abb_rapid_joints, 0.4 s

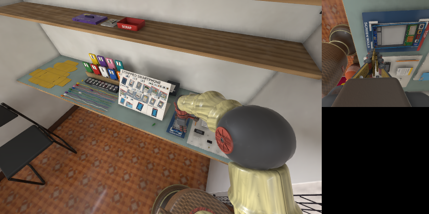R joints -40 8 36 93 -12 49 -50, 445 292 865, 3 -18 -98, 99 15 0, 0. Torso joints 130. Camera 40 235 1613, 52 31 -79, 52 -86 0
MoveAbsJ [-40.1,7.7,36.1,93.4,-12.4,48.7,-49.9], vmax, fine, tool0;
g_MoveTo 0.0;
Set_torso [129.6];

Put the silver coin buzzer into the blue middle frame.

MoveAbsJ [-30.8,-0.1,38.0,102.1,-9.0,42.1,-60.9], vmax, fine, tool0;
g_MoveTo 20.0;
